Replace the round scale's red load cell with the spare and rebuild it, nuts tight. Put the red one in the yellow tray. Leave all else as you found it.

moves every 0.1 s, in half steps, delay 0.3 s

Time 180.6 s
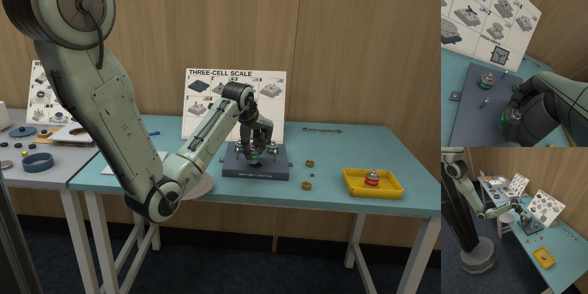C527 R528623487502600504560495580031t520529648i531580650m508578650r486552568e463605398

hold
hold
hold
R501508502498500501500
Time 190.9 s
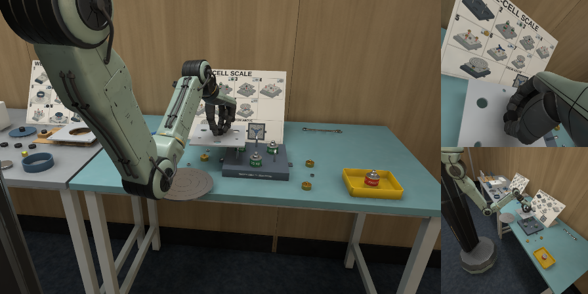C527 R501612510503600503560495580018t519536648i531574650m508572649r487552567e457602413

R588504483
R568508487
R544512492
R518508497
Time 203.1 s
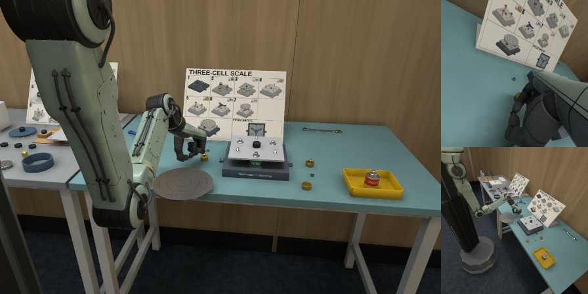C527 R472637500500600500566500575000t522542628i524568631m508554577r487551569e446608394

R545468517500450500500
R543470516500446500500
R541472512500446500500
R540474508500446500500
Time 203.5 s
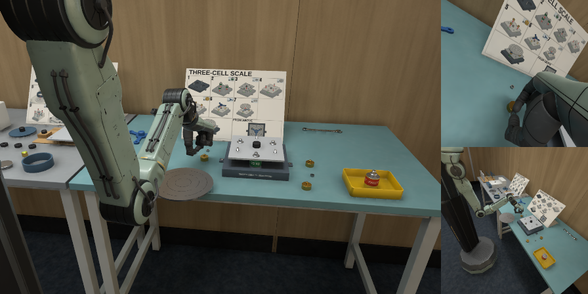C527 R480631503500600499543500590000t523542628i524568631m508554577r487551569e449608397

R542474508501448502500
R541478506501448502500
R540480504500446500500
R541482501500446500500
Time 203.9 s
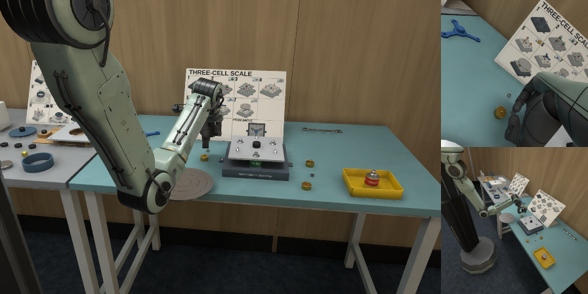C527 R489625505500600499503501600000t523542628i524568631m508554577r487551569e457605404

R544484498500448500500
R546488491498448501500
R547492484498446501500
R550498479501446502500
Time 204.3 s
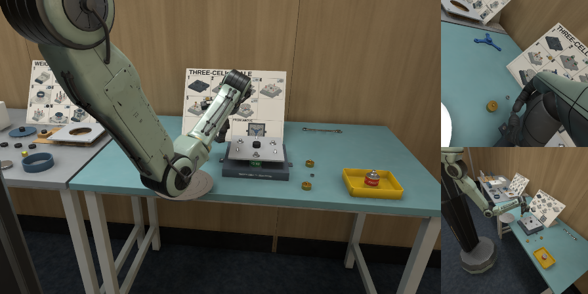C527 R497621506501600500467500594000t523542628i524568631m508554577r487551569e469599413

R549504477501448502500
R545512478498456501500
R537518484497466499500
R520512490499480498500
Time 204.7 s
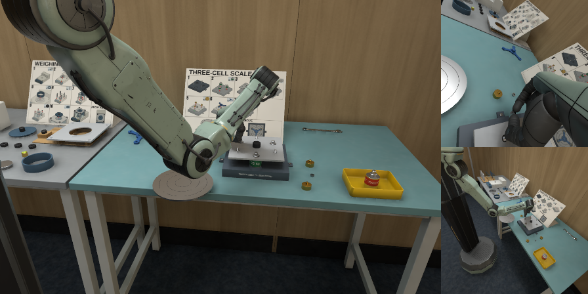C527 R509620502500600501428499570000t523542628i524568631m508554577r487551569e481591420

hold
R500500500500500500500
hold
R500500500
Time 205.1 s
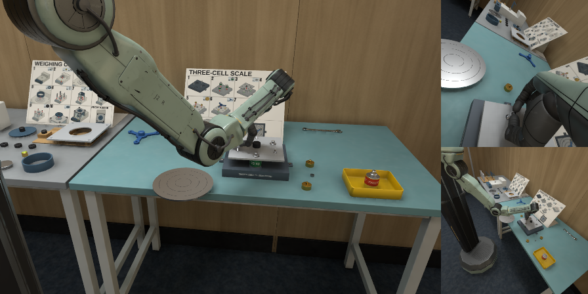C527 R515623499500600500415500552000t523542628i524568631m508554577r487551569e488585424

hold
R498506501
R497512503
R497514503
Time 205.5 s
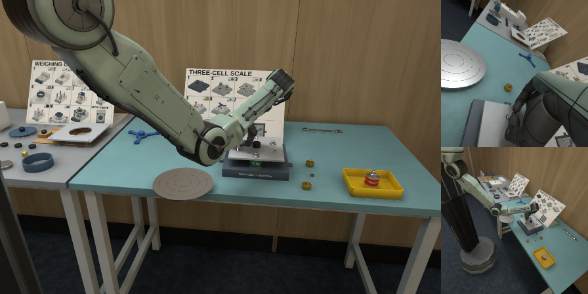C527 R515623499500600500415500553000t523542628i524568631m508554577r487551569e488585425

R500512500500506500500
R502508499500538500500
R504504499499572498500
R504504499499586498500
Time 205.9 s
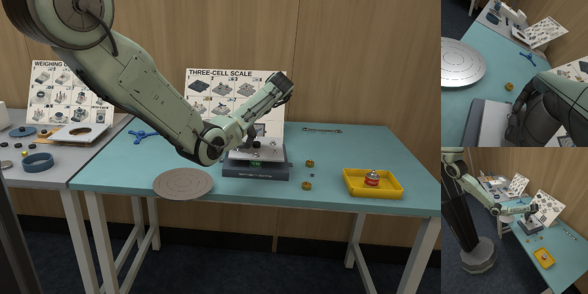C527 R515625499500600500415500553000t523541629i525568630m508554577r487551569e488585425

R503504497502586499500
R503504497502586499500
R501504497500582500500
R501504497500578500500
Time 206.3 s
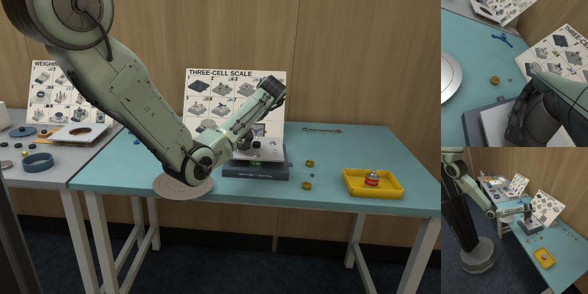C527 R516625499500600499453501588000t523541628i525568630m508554577r487551569e481593416

R501504497502564499500t500502499i500498499
R500504500501534497500t500501500i500499500
R500504500499510498500t500499500i500501500
hold
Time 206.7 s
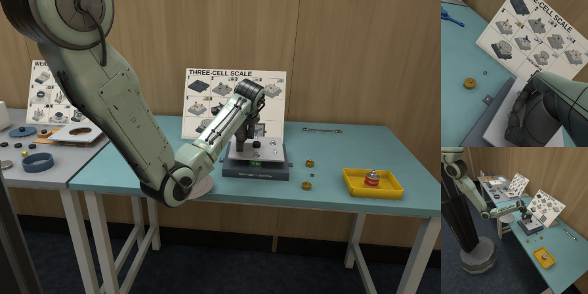C527 R516625498499600500512500599000t523541628i525568630m508554577r487551569e470601407

Rt501498500i500502500
Rt500498500
Rt500496500i499503500
Rt500497500
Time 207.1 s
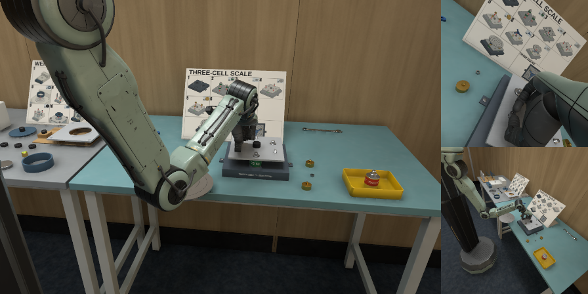C527 R516626498500600500521500598001t523540628i525568630m508554577r487551569e467603405

Rt500499500i499504500m500499504r500499503
Rt500501500m500499507r500499506
Rm500499509r500499506
Rm500500507r500499506
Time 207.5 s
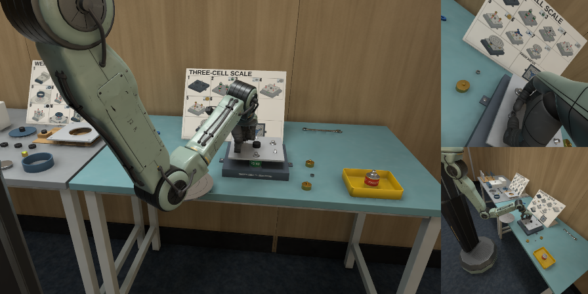C527 R516626498500600500520500598006t523537628i524571630m508554577r487551569e467603405

Rm500500503r500499505
Rm500500503r500499504
hold
R494500500
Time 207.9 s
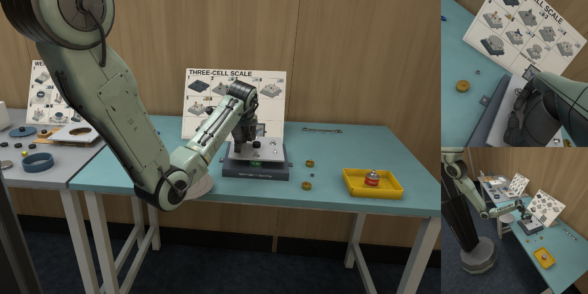C527 R516626498500600500520500598006t523538628i524574630m508552586r487550575e467603405

R479500502
R476502499
R490502485
R508500477
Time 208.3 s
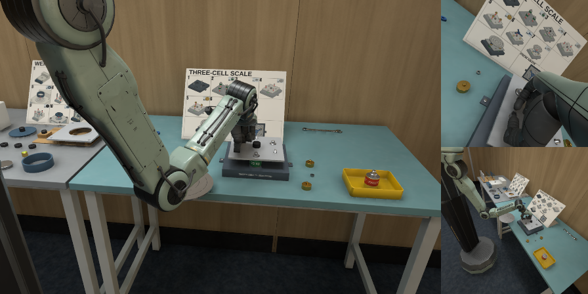C527 R515626498500600500521500598006t523538628i524574630m508552589r487549579e467603405

R523500482
R533502492
R532502505t500501501
R522500517i501496499
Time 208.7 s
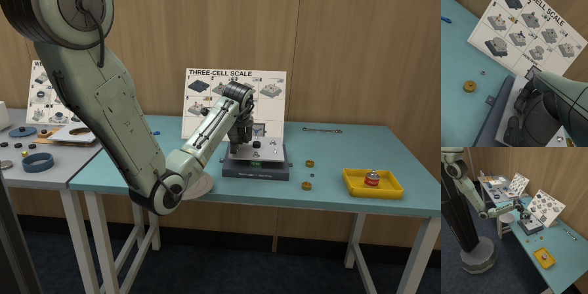C527 R513626496500600500520500598007t523538628i524576631m508552589r487549579e465604402

R504500526
R489500526
R478500515i500500501
R472500504i499501500
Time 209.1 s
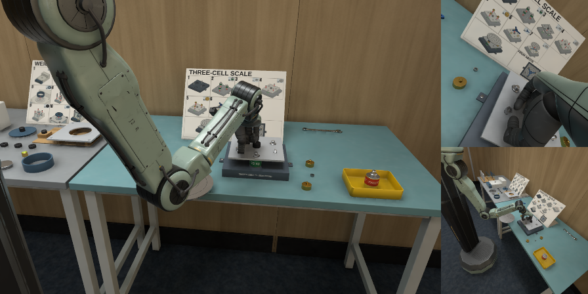C527 R519626498500600500521500598005t523539629i524574630m508552589r487549579e468602405

R468500495t504504498
R473502487t505505498
R491502478t503504498
R511502472t500501500
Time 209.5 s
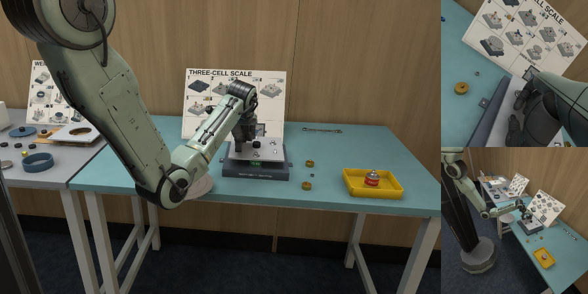C527 R515626500500600500520500598009t520535630i524574631m508552589r487549579e467602406

R527498481t499499500
R533500492t499499501i500498500
R530502506
R520502518i501496499
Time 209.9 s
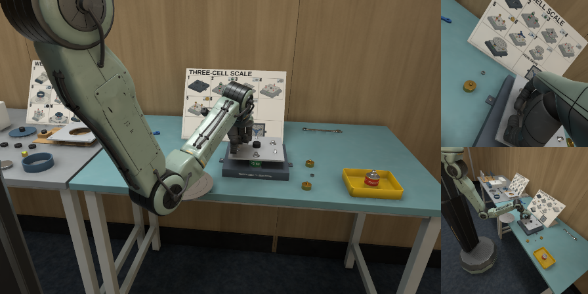C527 R513626496500600500520500598006t523540628i523578631m508552589r487549579e465604402

R504500526
R489498526i500499500
R476500516i500501500
R470500505
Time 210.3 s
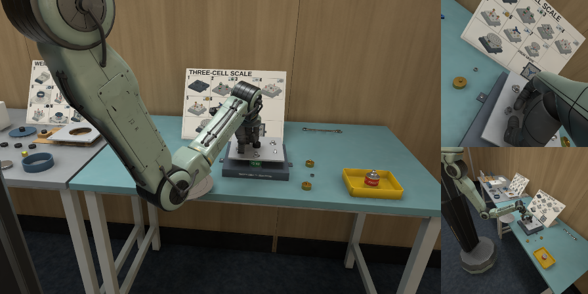C527 R519626498500600500520500598005t523539629i524574630m508552589r487549579e468602405

R468502495
R473502487t506505498
R491502478t504504498
R511502474t501501499
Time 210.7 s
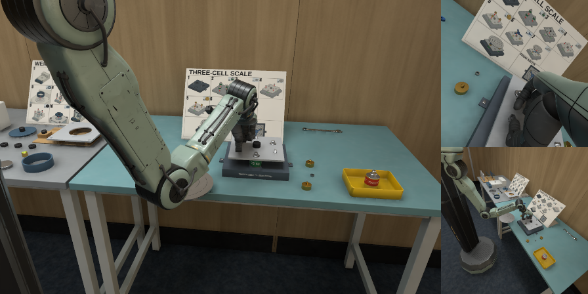C527 R515626500500600500520500598009t519536630i524574630m508552589r487549579e467602406

R524500480t499499500
R531500492
R530502506i500495499
R522502517
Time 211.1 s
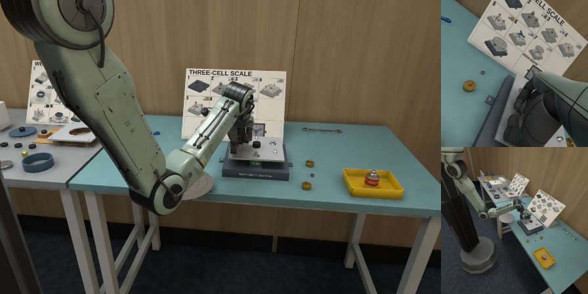C527 R513626496500600500520500598006t524540628i524577631m508552589r487549579e465604402

R504500526
R489498526i499500500
R476500516i500501500
R470500505
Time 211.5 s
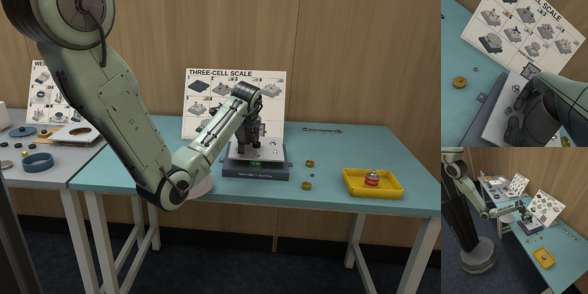C527 R519626498500600500521500598005t523539628i524574631m508552589r487549579e468602405

R466502496t505503499
R472502487t507504499
R491502478t504504499
R511502474t501501500
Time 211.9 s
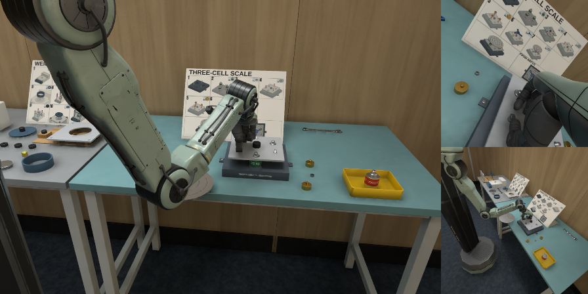C527 R515626500500600500520500598008t519536629i524574631m508552589r487549579e467602406

R527500481t499499500
R531500492t498499500
R530502506i500496499
R521502516i500496499
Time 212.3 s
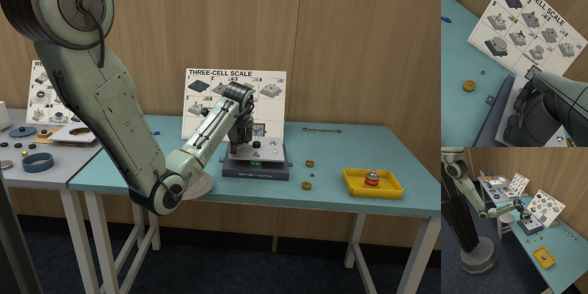C527 R513626496500600500520500598005t524540628i524575631m508552589r487549579e465604402

R503500525
R489498526i500499500
R477500518i500501500
R471500507i500501500
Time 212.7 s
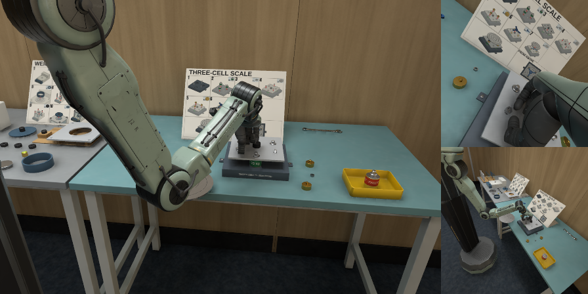C527 R519627498500600500521500598005t522539628i524574631m508552589r487549579e468602405

R466502496t506503499
R472502487t508504499
R489502478t505504499
R510502475t500501500
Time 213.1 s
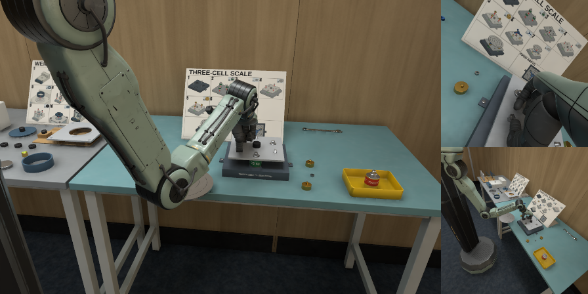C527 R515626500500600500520500598008t518536630i524574631m508552589r487549579e467602406

R526500479t498499500
R533500492
R530502506i500496499
R521502516i500496499
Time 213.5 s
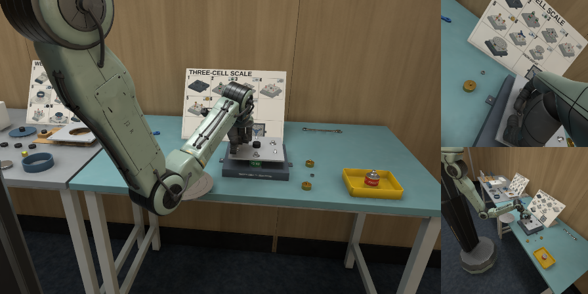C527 R513626496500600500520500598006t524540628i524577631m508552589r487549579e465604402

R503500525
R489498526i500499500
R477500518i500501500
R471500507i500501500
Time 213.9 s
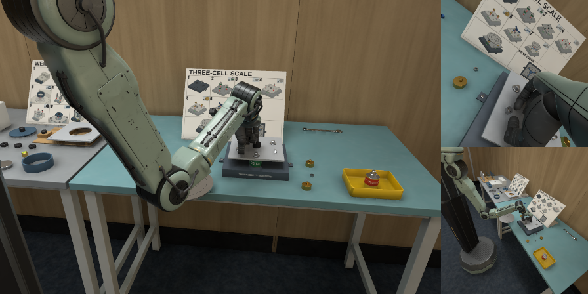C527 R519627498500600500521500598006t522538629i524574631m508552589r487549579e468603405

R468502495t505503499
R473502487t506504498
R491502478t504504499
R511502474t501501500
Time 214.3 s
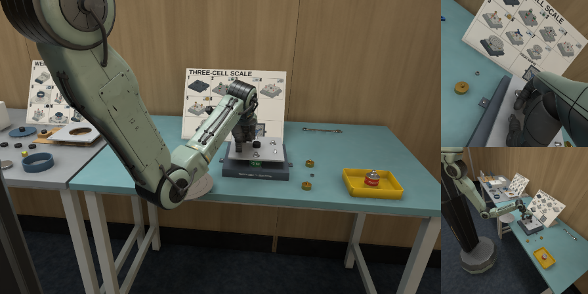C527 R515626500500600500520500598009t519536630i524574631m508552589r487549579e467602406

R525500482t499500500
R531500492i500498500
R530502506t499499500i500496499
R518502512i500496499
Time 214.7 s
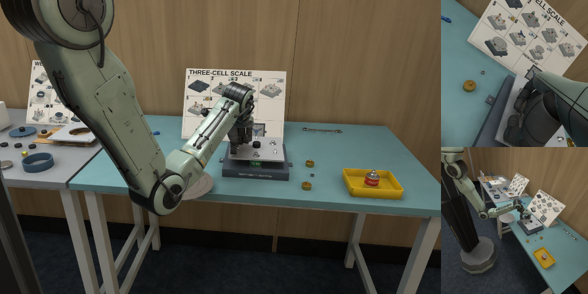C527 R513626496500600500520500598005t524540628i524576631m508552589r487549579e465604402

R492500512
R478498509i500500499
Ri500501500
hold
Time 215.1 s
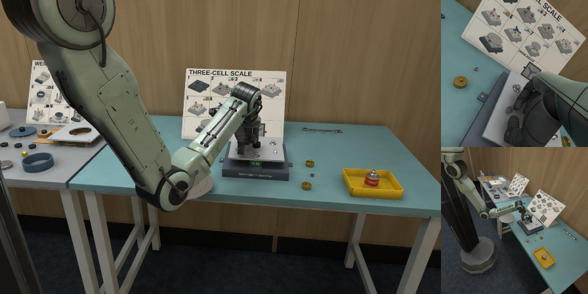C527 R519627497500600500520500598005t522539628i524574631m508552589r487549579e468603404

hold
hold
R485502501
R475502501
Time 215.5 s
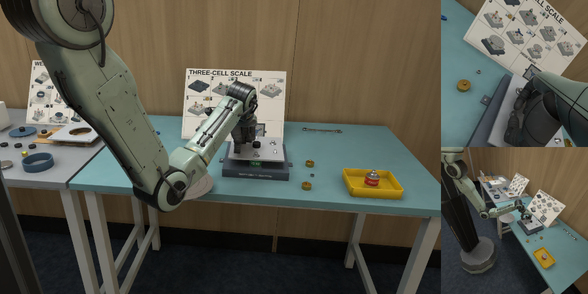C527 R516626498500600500521500598006t522539628i524574630m508552589r487549579e466603404

R484500491
R503500480
R521500481
R531500490i500499500
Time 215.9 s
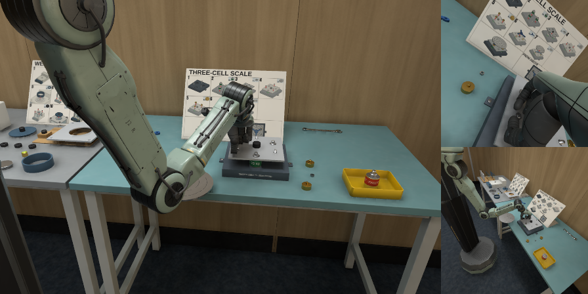C527 R513627498500600500520500598006t522539628i524574630m508552589r487549579e465603404

R534502500i500496499
R526502511i500495498
R509500524i500497499
R492500529i500499500
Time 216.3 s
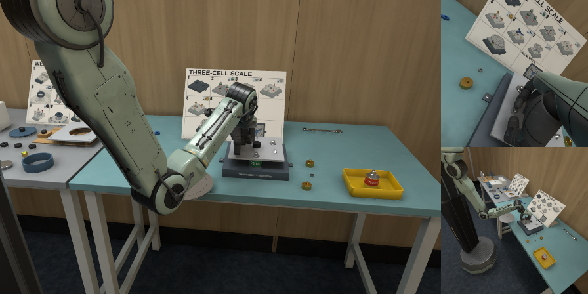C527 R515627496500600500520500598007t522539628i524578632m508552589r487549579e466604403

R480500521i500501500
R471500509i500501500
R469500497
R470502488t506504499
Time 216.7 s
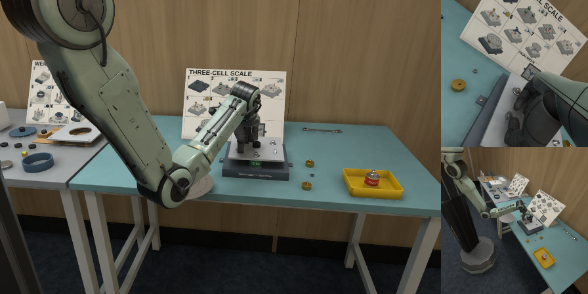C527 R518627499500600499520501598007t521537629i524573630m508552589r487549579e468602406

R485502482
R505502474t501501500
R524498478
R530500489t499499500
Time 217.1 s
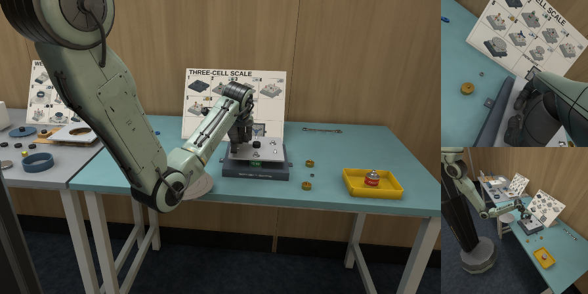C527 R512627498500600500520500598006t523539629i524574630m508552589r487549579e465603404

R532502500i500496499
R526502512i500495499
R509500522
R492500529i500499500
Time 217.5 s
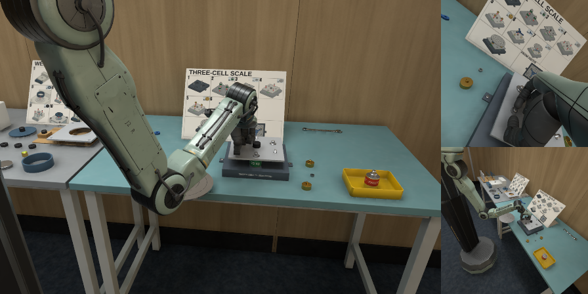C527 R516627496500600500520500598007t523539629i524577631m508552589r487549579e466604403

R480500521i500501500
R472500511
R469500497
R470500488t505504499
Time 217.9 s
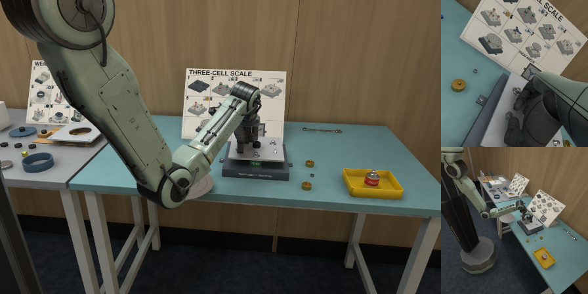C527 R518627500500600499520500598007t521536629i524573630m508552589r487549579e468602406

R485502482t504504499
R503502475t501501500
R523500476
R532500488t499499500
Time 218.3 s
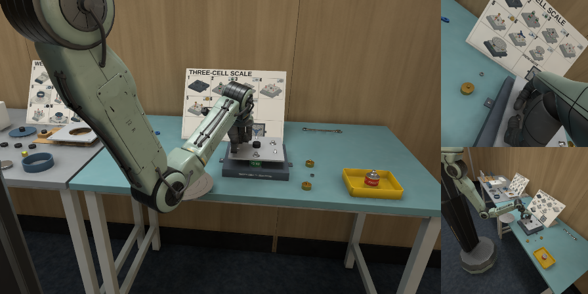C527 R512627498500600500520500598005t522539629i524574630m508552589r487549579e465603404

R535502502i500496499
R527502513i500495499
R509500522
R491498527i500499500
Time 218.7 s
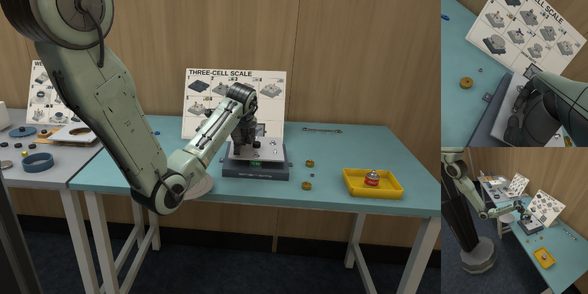C527 R516627496500600500520500598006t523539629i524577631m508552589r487549579e466604403

R478498521i500501500
R472500511
R469502497
R468502489t507504499
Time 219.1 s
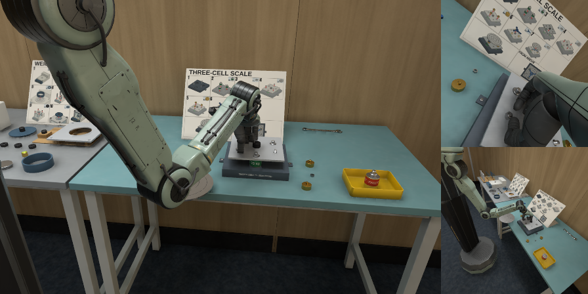C527 R518627499500600499520501598006t521537629i524573631m508552589r487549579e468602406

R485502482t505504499
R505502474t502501500
R523500476t499499500
R530500489
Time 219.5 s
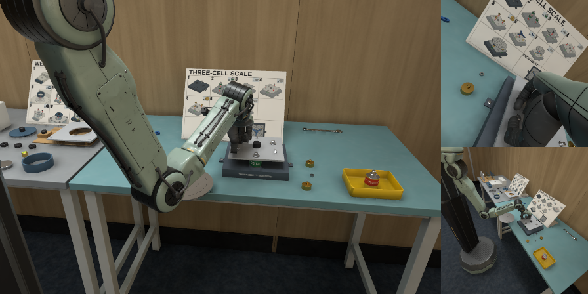C527 R512627499500600500520500598005t523539629i524574631m508552589r487549579e465603404

R532502500i500496499
R524502512i500495499
R509500522i500497499
R494498528i500499500
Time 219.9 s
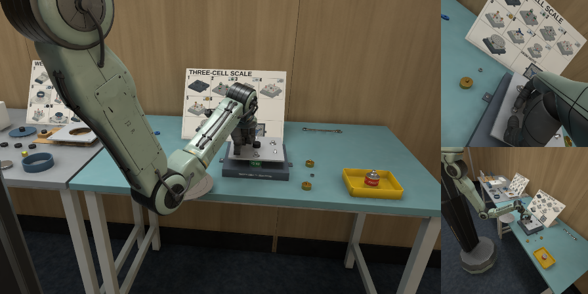C527 R516627496500600500520500598007t523539629i524577631m508552589r487549579e466604403

R480500521i500501500
R472500511
R467502498t504503499
R468502489t506504498
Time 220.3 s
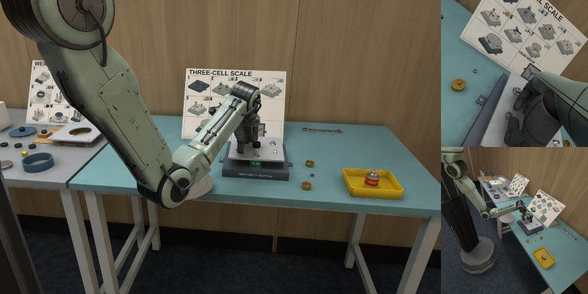C527 R518627500500600499520501598008t520536629i524573630m508552589r487549579e468602406

R486502482t504504499
R505502474t501501500
R523500476t499500500
R532500488
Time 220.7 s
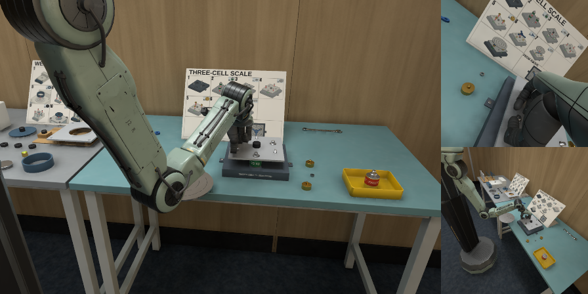C527 R512627498500600500520500598005t523539628i524574631m508552589r487549579e465603404

R535502502t499499500i500496499
R527502513i500495499
R509500522
R491498527
